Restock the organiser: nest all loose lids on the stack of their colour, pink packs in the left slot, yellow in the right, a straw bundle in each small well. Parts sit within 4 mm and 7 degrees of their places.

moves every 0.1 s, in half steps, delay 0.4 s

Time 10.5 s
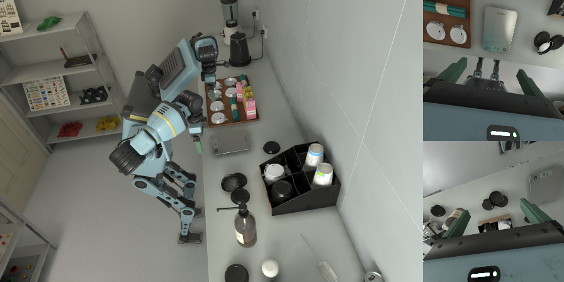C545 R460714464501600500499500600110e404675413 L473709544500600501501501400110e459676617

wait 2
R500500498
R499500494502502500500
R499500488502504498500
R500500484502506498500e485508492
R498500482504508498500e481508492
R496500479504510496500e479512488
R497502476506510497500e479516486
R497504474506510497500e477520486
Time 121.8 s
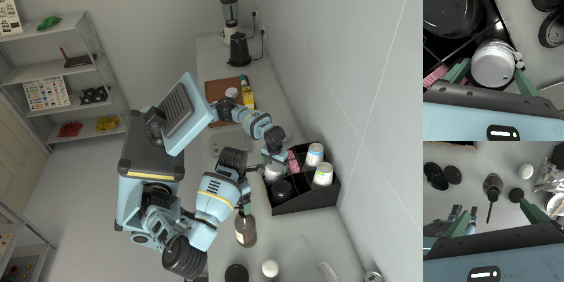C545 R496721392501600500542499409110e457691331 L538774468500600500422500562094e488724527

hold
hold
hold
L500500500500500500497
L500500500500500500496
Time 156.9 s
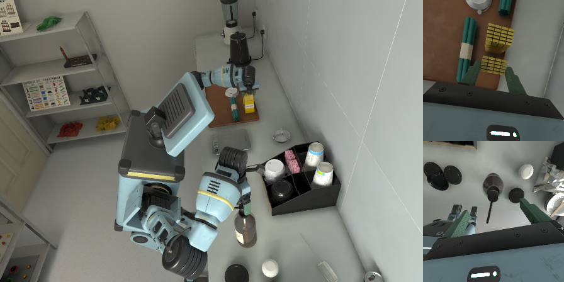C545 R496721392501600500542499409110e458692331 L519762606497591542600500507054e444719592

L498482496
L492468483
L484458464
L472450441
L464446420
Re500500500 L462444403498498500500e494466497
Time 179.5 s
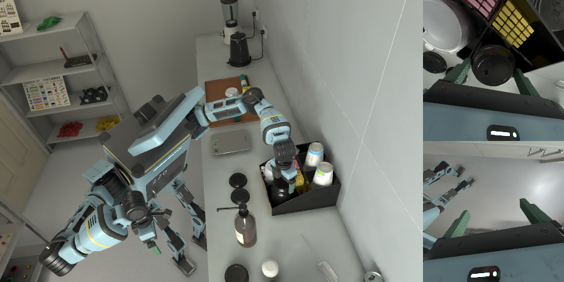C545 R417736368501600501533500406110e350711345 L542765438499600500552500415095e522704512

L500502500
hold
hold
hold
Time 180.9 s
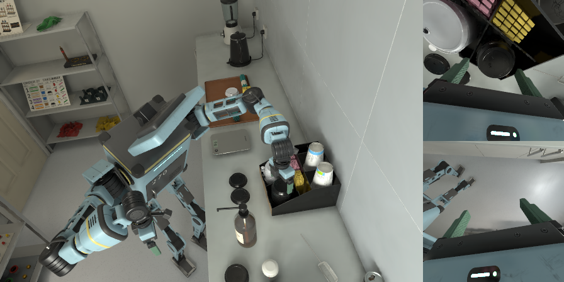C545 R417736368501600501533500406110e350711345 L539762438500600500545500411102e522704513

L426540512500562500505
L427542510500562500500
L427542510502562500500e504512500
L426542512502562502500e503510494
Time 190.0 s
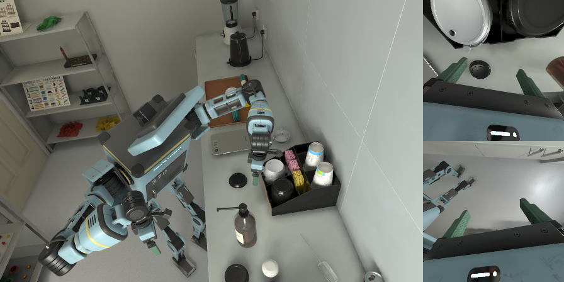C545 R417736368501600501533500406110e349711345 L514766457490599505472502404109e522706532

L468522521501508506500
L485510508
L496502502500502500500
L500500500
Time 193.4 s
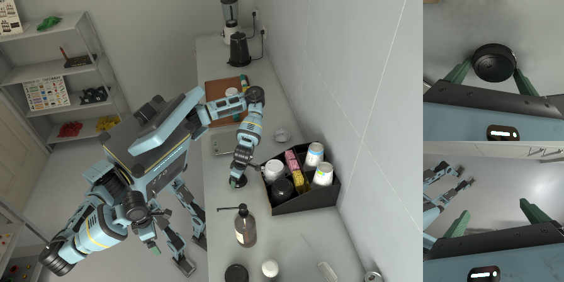C545 R417736368501600501533500406110e349711345 L492794472482598511451500413094e524719538

L569418455
L578418450
L582424444e497464449
L587432441
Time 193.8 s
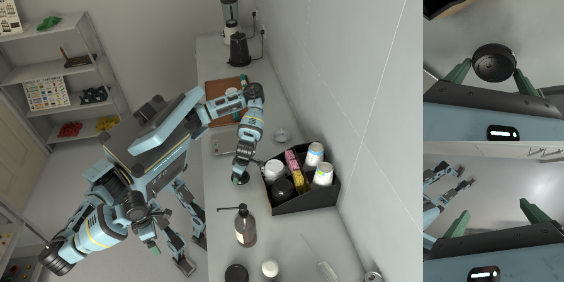C545 R417736368501600501533500406110e349711345 L497783469482598510452500412094e523713538

L593446439
L597458436500498498500
L591474441
L580484448e490494423
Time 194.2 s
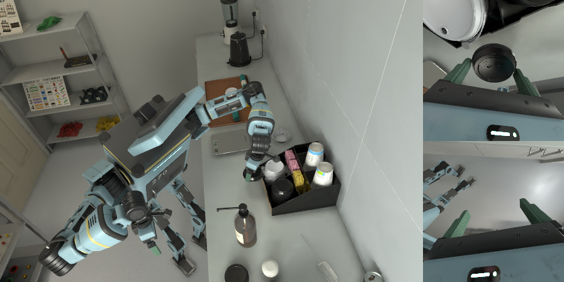C545 R417736368501600501533500406110e349711345 L513765458481598510452499412094e523707530

L558492462e490498439
L537494476
L519502490502500498500
hold
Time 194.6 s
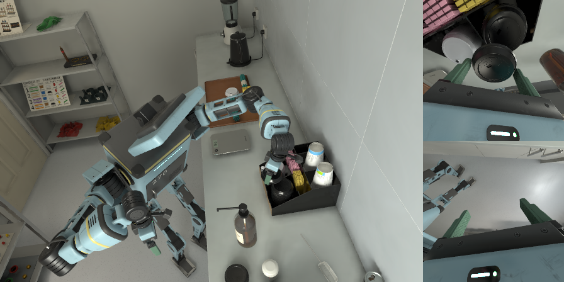C545 R417736368501600501533500406110e350711345 L533755444481598509452499412094e522705514

L500502500500500498500
hold
hold
L500508500
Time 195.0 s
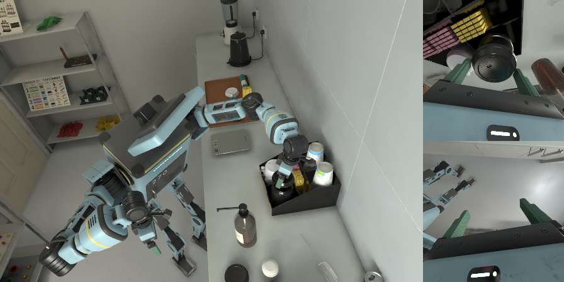C545 R417736368501600501533500406110e349711345 L541753438481598510452500412094e520705504

L500516500
L498526500
L496532498
L496536498
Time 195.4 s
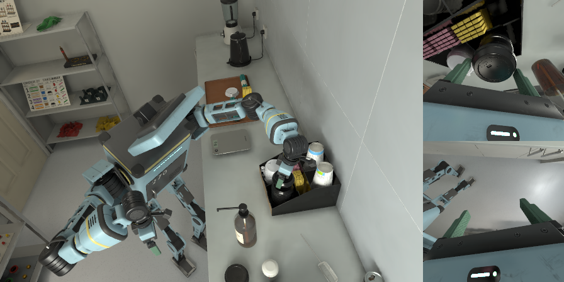C545 R417736368501600501533500406110e349711345 L541754438482598510452500412094e520705504

L498534498
L500526498
L498518500
L498512500500502500500
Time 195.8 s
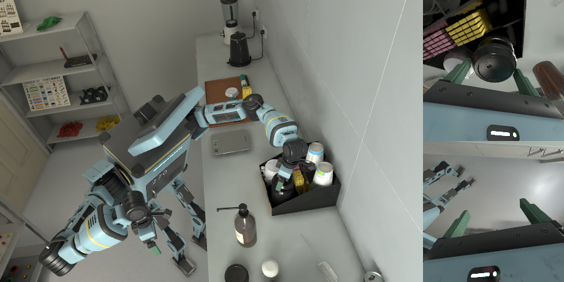C545 R417736368501600501533500406110e349711345 L541759438482598510452500412094e521707504

L500508500500502500508
hold
hold
hold
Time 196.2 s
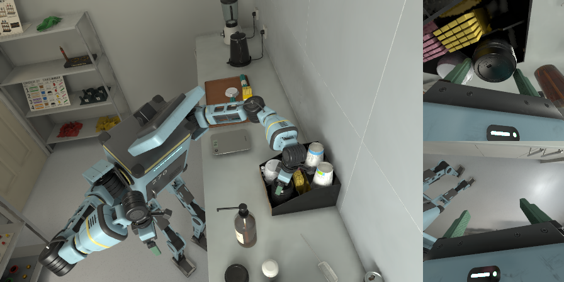C545 R417736368501600501533500406110e349711345 L541765438482598510452500412094e522710504

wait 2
L500492500
L500482502
L501470508500502500500e497482506
L502460520498508500500e500474520
L505456545496516500500
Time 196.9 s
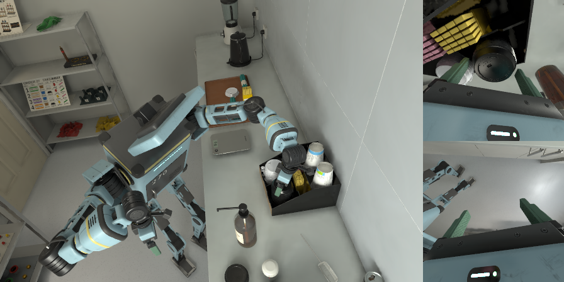C545 R417736368501600501533500406110e349711345 L541766438482598510452500412102e522710504

L509458567494524499500
L515466590492534499500
L517472604492540497500
L516476612492542497500e495500608
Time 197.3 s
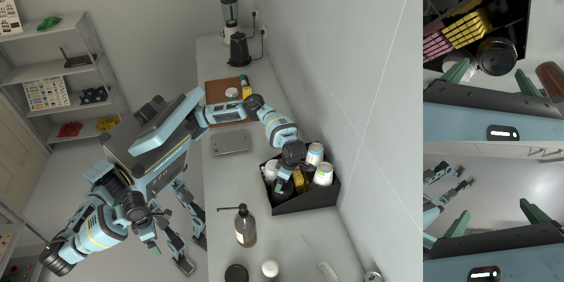C545 R417736368501600501533500406110e349711345 L541760440482598510449500414102e522707506

L516478612492542497504e487502607
L516490610492542497500
L514506610492542499503
L517522608494542497500
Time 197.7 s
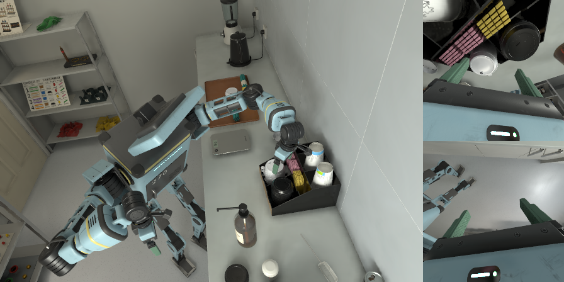C545 R417736368501600501533500406110e349711345 L544752458486599508430496428102e523705525

L517538604494540497500
L516550600494540497500
L516556600496540496503
L514556600496540496500
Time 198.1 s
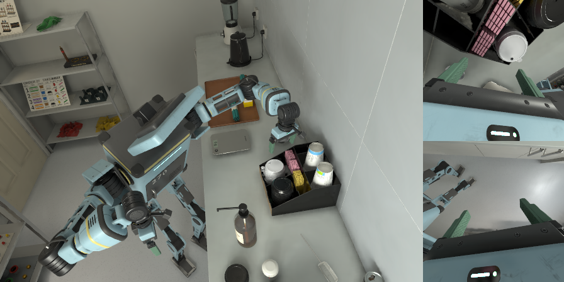C545 R417736368501600501533500406110e349711346 L548750483490599505411493454107e519709548

L513558602496540496500
L516558600496538496500
L516556598496538496500
L513550588496534496500
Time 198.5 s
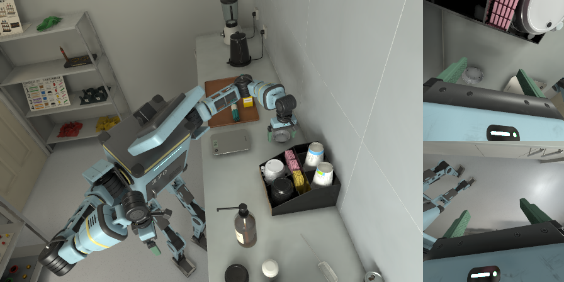C545 R417736368501600501533500406110e349711346 L551760505494600503402495483110e512719567

L510544575498530496500e460526536
L508532555498522496500e471520523
L507518533500514498500e483516510
L504506515
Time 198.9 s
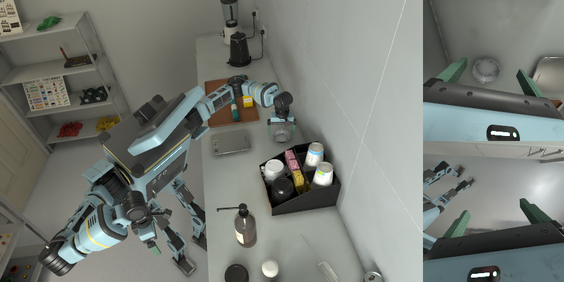C545 R417736368501600501533500406110e349711346 L555772527498600501401498513110e502727581

hold
L500500500500500500500
hold
L500502500500500500497
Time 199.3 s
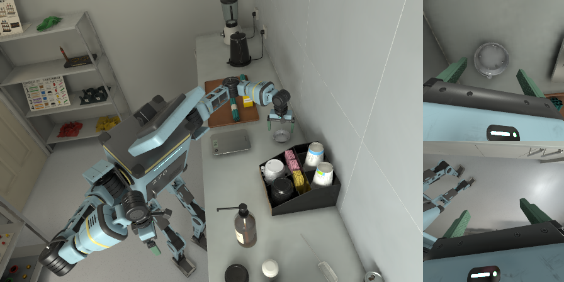C545 R417736368501600501533500406110e349711345 L557779540500600500404500529110e495732587

L500508498500498500500
L502516498
L502526498500498500497
L504536500500496500500
L504540500
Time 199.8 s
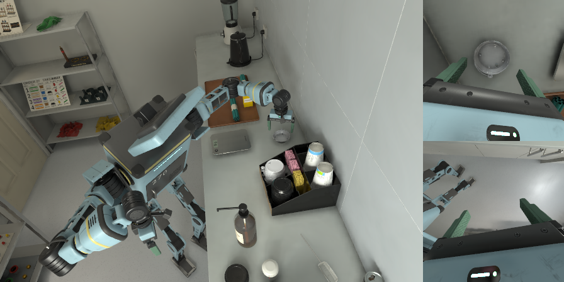C545 R417736368501600501533500406110e350711345 L557780540500600500405500530108e495732587

L502538498500498500500
L500532498
L500524500
L500516500
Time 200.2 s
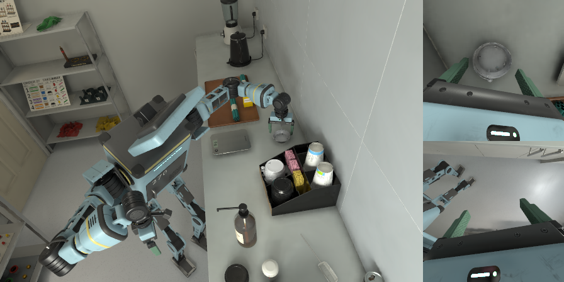C545 R417736368501600501533500406110e350711345 L558785540500600500404500528104e495732586

L500510500
hold
hold
L500500500500500500497
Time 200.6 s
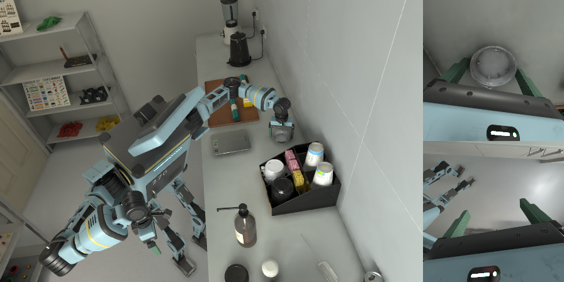C545 R417736368501600501533500406110e350711345 L558792540500600500404500527104e496732586

L500500500500500500496
hold
L500500500500500500497
hold
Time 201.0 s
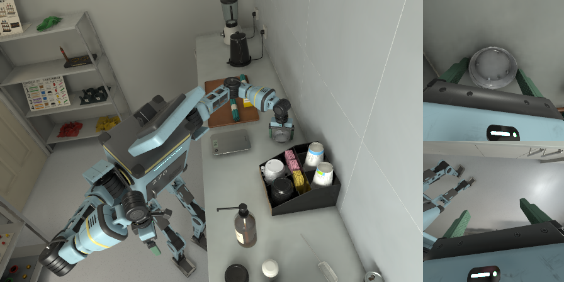C545 R417736368501600501533500406110e350711345 L558794540500600500404500527104e496732586

L500500500500500500497
hold
hold
hold
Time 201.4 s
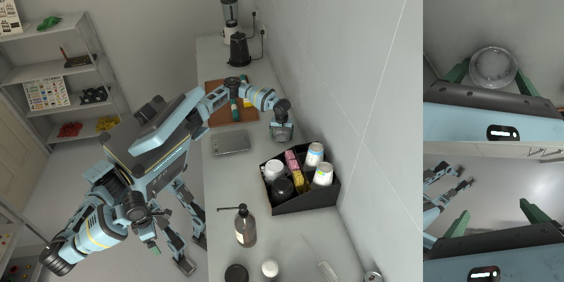C545 R417736368501600501533500406110e350711345 L558794540500600500404500527097e496732586

hold
L500500500500500500497
L500500500500500500509
L500500500500500500497
L500500500500500500496
L500500500500500500509
L500500500500500500497
hold
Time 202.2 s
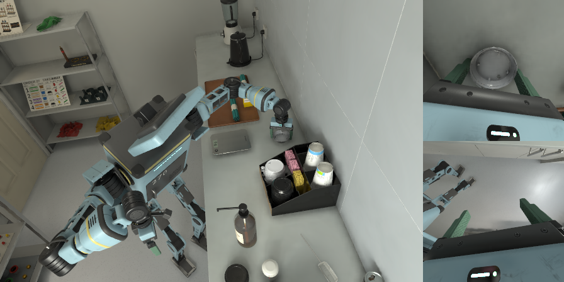C545 R417736368501600501533500406110e350711345 L558794540500600500404500527093e496732586

hold
L500500500500500500496
L500500500500500500509
L500500500500500500497
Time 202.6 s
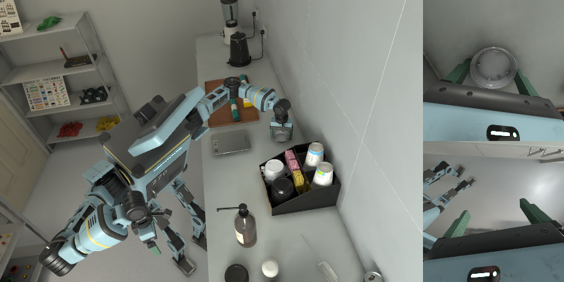C545 R417736368501600501533500406110e350711345 L558794540500600500404500527092e496732586

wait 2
L500500500500500500496
L500500500500500500509
L500500500500500500497
L500500500500500500509
L500500500500500500509
hold
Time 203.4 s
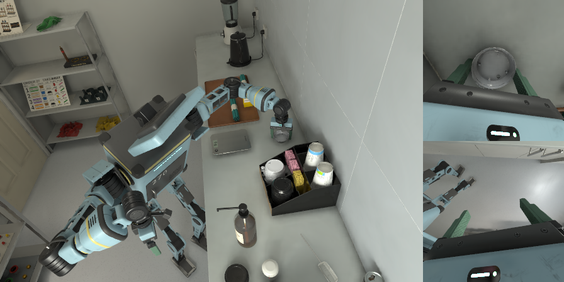C545 R417736368501600501533500406110e350711345 L558794540500600500404500527086e496732586

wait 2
L500492500
L500482500
L493466489
L486452476498498500500
L479440455
L471432437500500500500
L462430420
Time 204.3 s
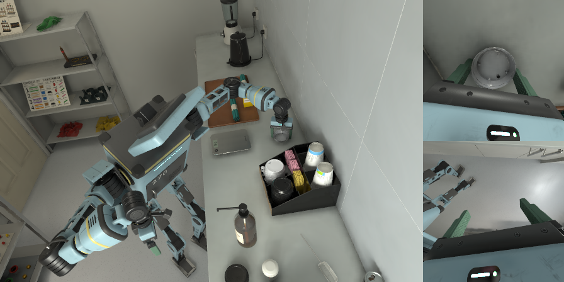C545 R417736368501600501533500406110e350711345 L558792540500600500404500527087e496732586

L457430409
L454432407
L450434406
Re500500502 L443434408e537458456
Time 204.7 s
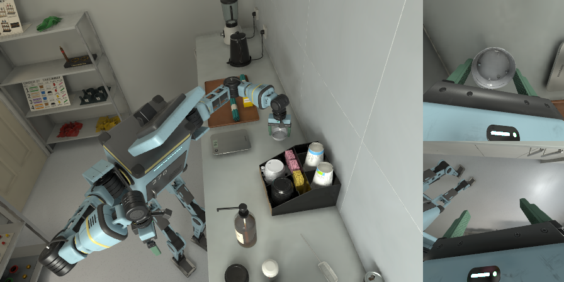C545 R417736368501600501533500406110e350711345 L553779531501600499404501526087e497730585

Re500500502 L437436411e535452451
L433438412e532452447
L428442416e530452445
L426436420
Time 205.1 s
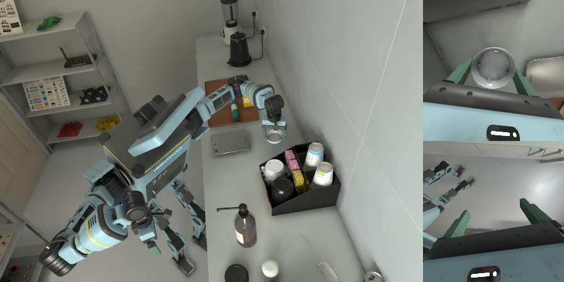C545 R417736368501600501533500406110e350711345 L543764511501600500404501527087e505725577

L423438426
L426446436500500502500
L435454447
L452466463e504464464
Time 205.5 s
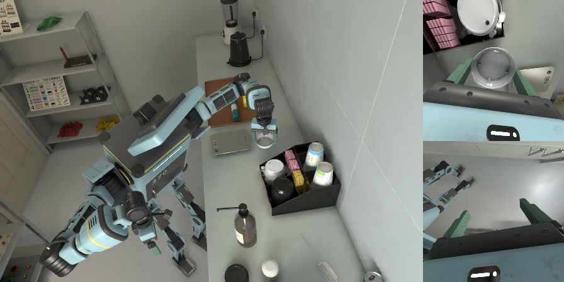C545 R417736368501600501533501406110e350712345 L528751492501600500404501527087e512714565

L470480479498500502500e498474480
L487490491
hold
hold
